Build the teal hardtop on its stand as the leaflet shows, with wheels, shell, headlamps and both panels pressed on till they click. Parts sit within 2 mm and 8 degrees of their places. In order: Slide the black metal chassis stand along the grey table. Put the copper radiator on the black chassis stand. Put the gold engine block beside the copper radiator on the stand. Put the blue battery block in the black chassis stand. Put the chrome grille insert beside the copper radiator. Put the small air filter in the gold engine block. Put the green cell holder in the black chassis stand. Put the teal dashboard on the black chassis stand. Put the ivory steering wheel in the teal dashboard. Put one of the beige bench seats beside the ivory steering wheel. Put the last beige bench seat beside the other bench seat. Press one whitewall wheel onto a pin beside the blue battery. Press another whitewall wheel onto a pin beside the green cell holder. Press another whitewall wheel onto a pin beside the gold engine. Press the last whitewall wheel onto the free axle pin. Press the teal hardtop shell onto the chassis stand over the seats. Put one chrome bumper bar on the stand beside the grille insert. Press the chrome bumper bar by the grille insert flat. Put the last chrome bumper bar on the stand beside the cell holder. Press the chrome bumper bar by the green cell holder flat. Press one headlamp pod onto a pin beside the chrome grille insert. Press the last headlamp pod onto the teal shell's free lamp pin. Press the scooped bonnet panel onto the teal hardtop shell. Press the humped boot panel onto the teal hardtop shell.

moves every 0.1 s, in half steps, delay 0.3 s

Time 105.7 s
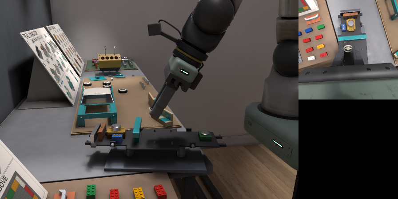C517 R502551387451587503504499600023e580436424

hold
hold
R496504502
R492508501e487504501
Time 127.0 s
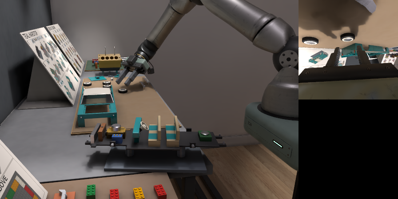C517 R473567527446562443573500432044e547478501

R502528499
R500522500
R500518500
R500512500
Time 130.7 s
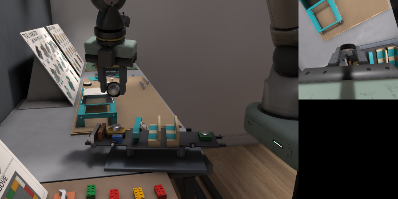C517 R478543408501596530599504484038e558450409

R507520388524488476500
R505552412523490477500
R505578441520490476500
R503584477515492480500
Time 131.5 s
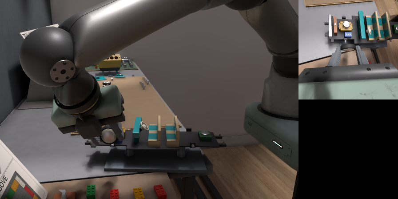C517 R481560375523576560597475496038e542486382

hold
R500500500
hold
hold
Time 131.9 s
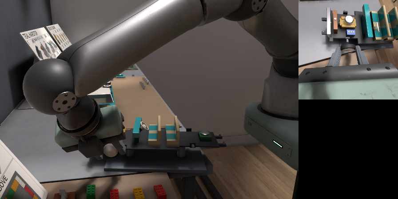C517 R481566376523576561597474496038e541488382

R500500504
R500500511
R499500513
R501500513
R500500509
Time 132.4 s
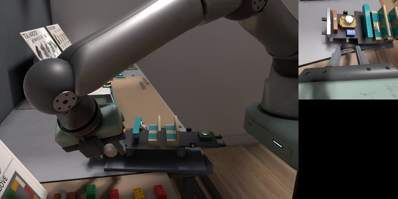C517 R481566377523576560597474496038e541487382

R500500509
R500500515
R502500519
R501500517
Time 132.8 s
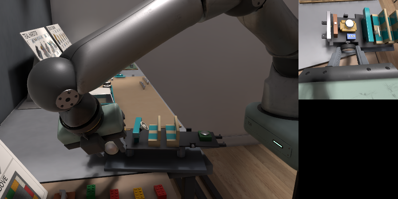C517 R481566380523576560597474496038e541486383

hold
R501500508
R502500504502498499500
hold
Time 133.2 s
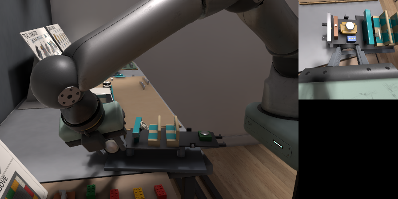C517 R481566381523577560597475496038e541484384

hold
R500500500500500500500
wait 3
R500500500500500500510
R500500500500500500505
hold
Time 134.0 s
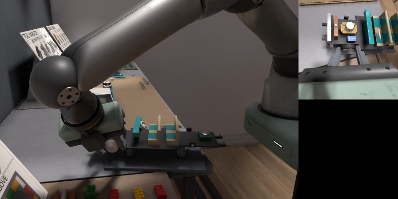C517 R481566381523577560597474496038e541485383

hold
R498494496
R494478485502498499500
R490460476501496497500
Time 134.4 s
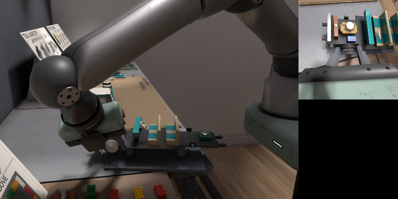C517 R481566381523577560597474496043e541485383

R485440472500492496500
R482426493498482490500
R475430544492466477500
R472444591489454470500
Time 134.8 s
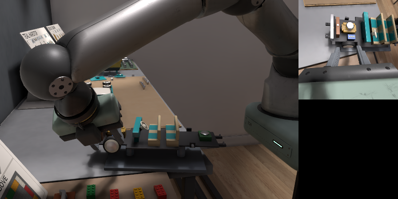C517 R479557377522576561596473499043e541486383

R477472617490448467500
R482492624491446465500
R482500628491448465500
R482502628492448466500
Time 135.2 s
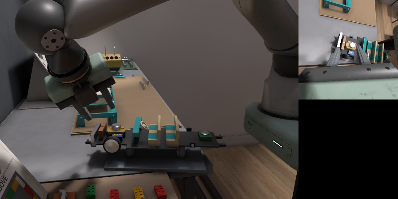C517 R473546394518576562584455531043e541474393

R484504627494448466500
R484506627495448465500
R482504628495448465500
R482502628495448465500
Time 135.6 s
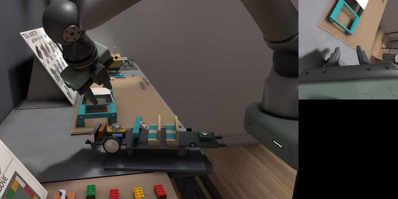C517 R470546422513576564550440562043e541464407

R484504627497448464500
R484504627497448464500
R482504628499448463500
R482504628500446465500
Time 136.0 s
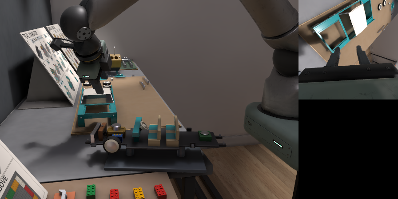C517 R466547451508575565504434575043e540459420

R483506625502446464500
R484504627502448464500
R482504628503450462500
R483504630504450463500
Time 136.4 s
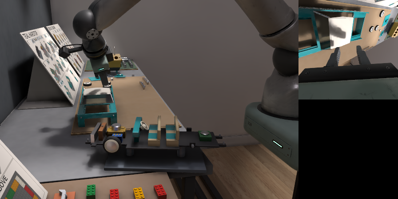C517 R462548479502574567457440568043e538458434

R483504625504448463500
R483504625505448463500e492516576
R482508628505448463500e490522577
R483516625505450463500e488530571
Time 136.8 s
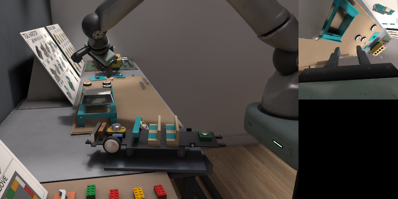C517 R459549508497573568420458542043e536460448

R483528616508452464500e484540568
R485544600510456467500
R489554570508462473500
R494554542505472481500
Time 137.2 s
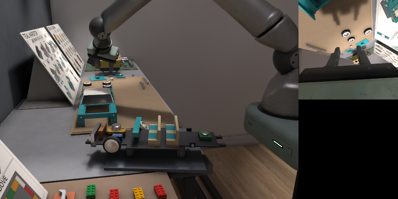C517 R455553535492572569402483506043e533467465

R495548519502484490500
R497536508502492495500
R498518501
R499504498
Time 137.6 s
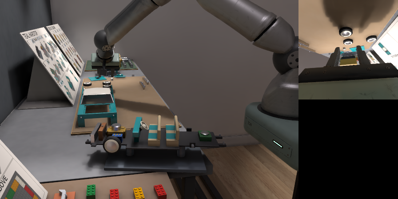C517 R454565547488571569401499485043e530475472

hold
hold
R500500500500500500505
hold
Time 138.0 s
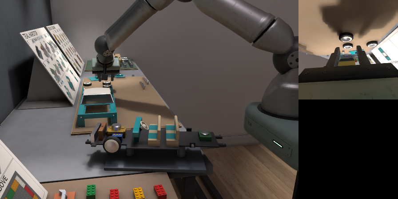C517 R454567547488571570401500483043e529476472

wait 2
R502502499
R504504498
R505508498
R504516498
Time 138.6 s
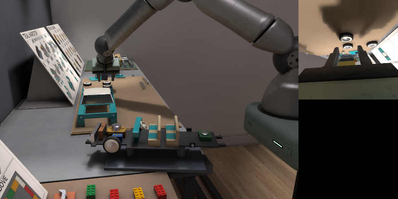C517 R454567547488571570401500483048e529476472

R502522499
R500524500
R500522500
R500516500
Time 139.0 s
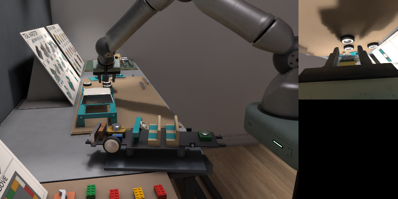C517 R455570546488571570401500483048e528477472

R500510500
hold
hold
hold
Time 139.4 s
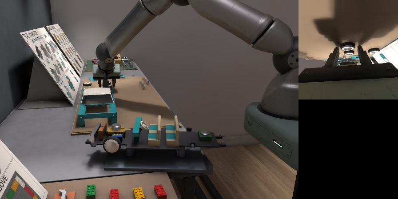C517 R455574546488571570401500483048e527479472

R500500500500502500460
R500500500500502500460
R500500500500500500460
R500500500501498502490
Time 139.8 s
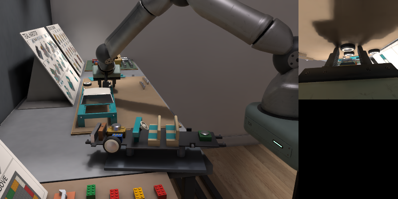C517 R455574546489571570401500484046e527480472

R501492502501500502490
R500472500500500500490
R500450496499498498500
R504428489501490493500
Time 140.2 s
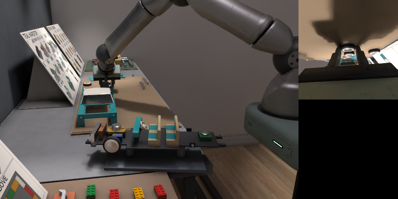C517 R455573546488570570401500484038e527479471

R511414475504482485500
R520406452506474480500
R528416424507468477500
R536440403508466474500
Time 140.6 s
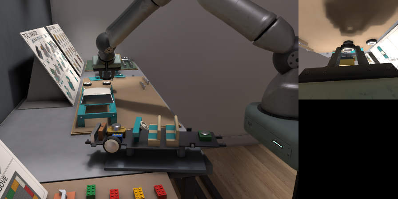C517 R456559544487570570403506476038e533469470

R540464388510468474500
R543482383510468474500
R544494382510468474500
R546498381511468475500e542464457
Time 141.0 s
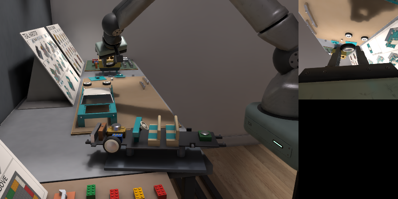C517 R463544523482568571415525454038e545453458

R545498380513468475500e542470462
R545498380512468473500
R544500380512470473500
R545498380515470474500
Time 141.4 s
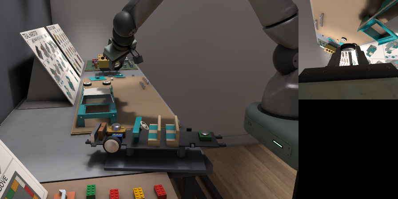C517 R473543497476566572435544438038e555445448

R545498380515470474500
R545498380515470474500
R544498380515470474500
R543498379515470474500
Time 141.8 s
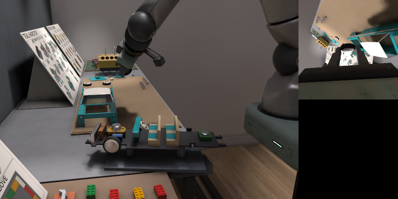C517 R483542470472563572462562431038e562441439

R545498378517470473500
R545500380518472472500
R544500380518472472500
R544498380517472473500
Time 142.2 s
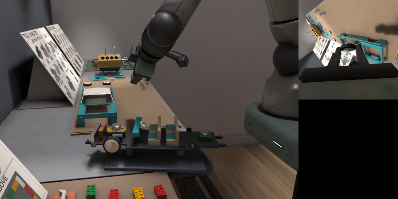C517 R493541444467560573492575434038e566440432

R545498380517472473500
R543498379519472474500
R544498380521472473500
R544498382521472473500
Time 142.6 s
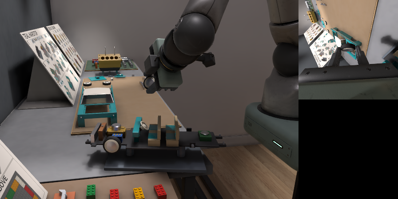C517 R503541417463558573521582446038e565442422

R544502382519474474500
R545514384521474473500
R544534396522474475500
R538566422520476476500
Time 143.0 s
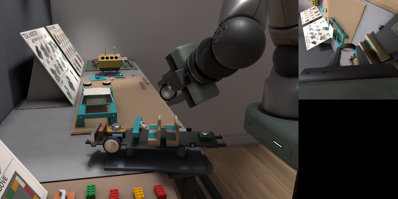C517 R512540391459554573548581467038e561447410

R528586455519478479500
R516582486514484483500
R509568505509490490500e472538477
R502552514
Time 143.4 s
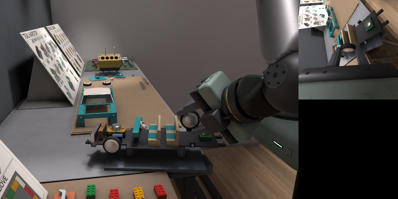C517 R521553373455550574566574490038e555460394

R501536513499498498500
R501516506
hold
R500500500
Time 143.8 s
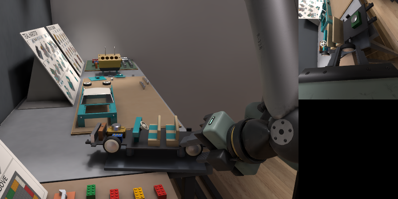C517 R522565375454550573570571496038e551467390

hold
R501500502
R501498508
R502498514
R501498513
R500500511
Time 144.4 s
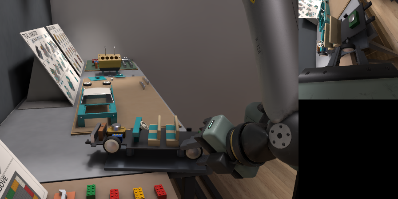C517 R522566376454550573570571496038e551466391

R500500509
R500500511
R501500517
R500500520
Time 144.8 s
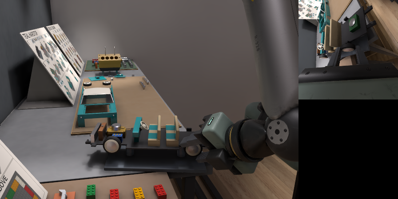C517 R522565378454550573570571496038e551465392

R500500520
hold
R496500506
R495500504
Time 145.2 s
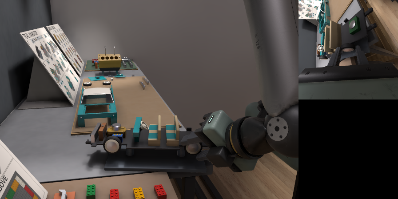C517 R523565380453550572571571497038e551464393

hold
R495500504
hold
hold
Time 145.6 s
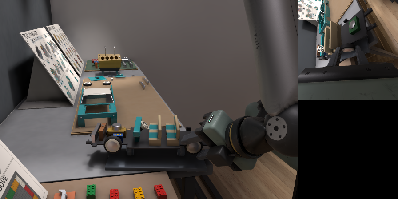C517 R523565380453550573571571497038e551464393

R500500500500500500500
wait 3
R500500500500500500510
R500500500500500500506
hold
hold
R501498497
R511488484500502500500
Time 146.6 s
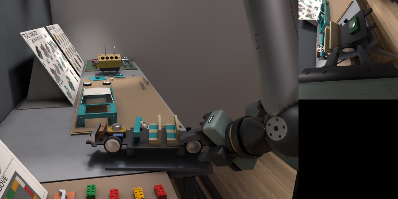C517 R523565380453550573571571497044e551464393

R519472470
R526450460497502503500
R526430465495506509500
R509414496489512516500
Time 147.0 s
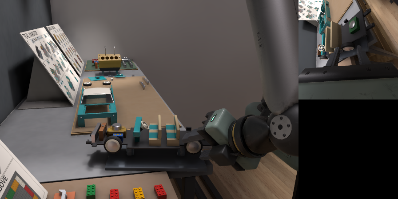C517 R525562377454550573571571496044e553463392

R487414536484516522500
R462444578483518525500
R445480603483518525500
R437500615482518523500
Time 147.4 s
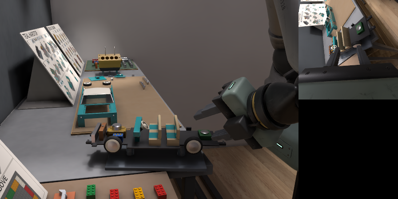C517 R526543379454551573559579482044e561453399

R440504616482518523500
R439506614483520525500
R438506612483520525500
R439504614482518523500
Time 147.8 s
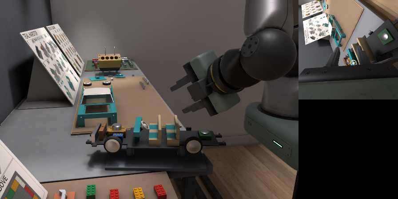C517 R514543401455552572543584466044e564444414

R439504614482518523500
R439504614483518525500
R436506613483518525500
R438506612482518523500
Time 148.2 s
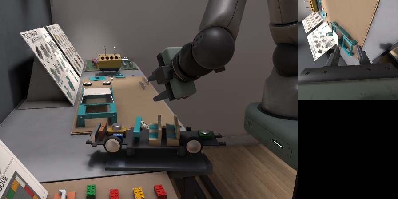C517 R500544426456554572520584449044e565441424

R436504613482518523500
R437504615483520525500
R436506613483520525500
R436506613483518525500
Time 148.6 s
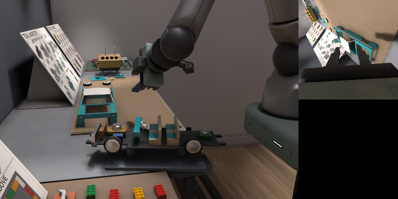C517 R487545452456555571497578437044e563441433

R436504613483518525500
R436504613482520523500e464520548
R434506614482520523500
R435506616483520525500
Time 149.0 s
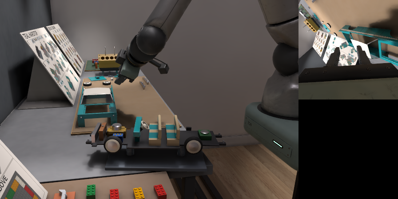C517 R473546478456557570473566430044e556444441

R436504613483520525500
R434504614484520524500
R434504614484520524500
R434506614482520523500
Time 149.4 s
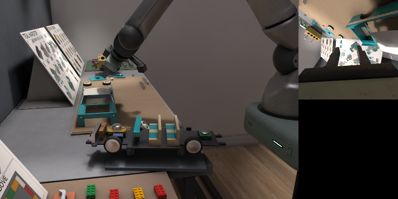C517 R460548503458558569451549428044e548450452

R434506614482520523500
R434508612484520524500
R435514610484520524500e465572574
R437528606484520524500
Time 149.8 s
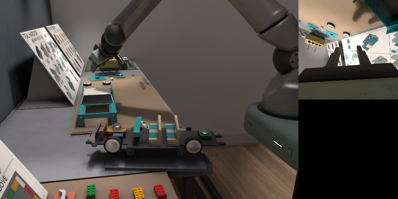C517 R444549532459560568430527434044e539460464

R444542597485518522500
R457554567487514519500
R475556542489512516500
R484552518495508509500
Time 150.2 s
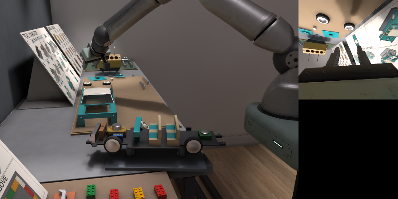C517 R433555553459561568419509442044e531478480

R492542506
R496522500499500503500
hold
hold
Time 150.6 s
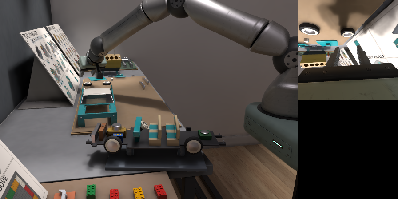C517 R430566559459562567415501447044e527489484

R499516498500500500504
R500530496
R498532496
R499522498
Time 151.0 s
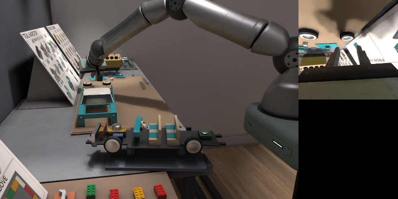C517 R429567559458561567415499447047e526490484

R501516502
R500512500
R500508500
hold
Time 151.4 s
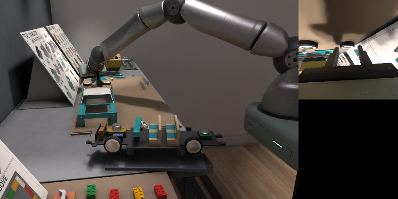C517 R429573558458561567415499447048e525493483

hold
hold
R500498500502500499460
R500498500502500499460
R499500498500500500463
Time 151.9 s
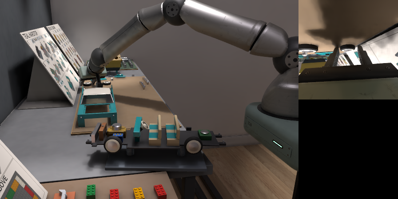C517 R429574558458561567415499447048e524494483

hold
R500490500
R501470497497500499500
R507454482490502498500
R516448458480506494500
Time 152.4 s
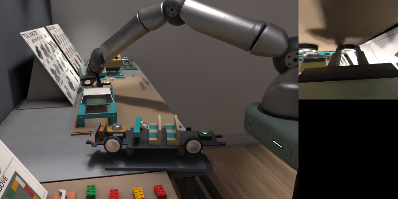C517 R429574558458561567415500447037e524494483

R528450429471512489500
R540458402464516487500
R547468383459516485500
R551474377455518483500e533452501
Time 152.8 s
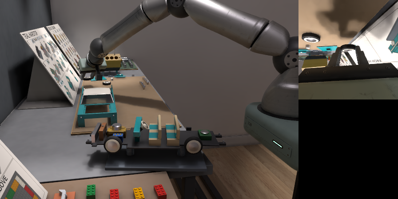C517 R432564552463569562413497450037e530483484

R549478373456520480500e525464498
R550478371458522479500e518472492
R550478371460522478500
R551478373459522476500
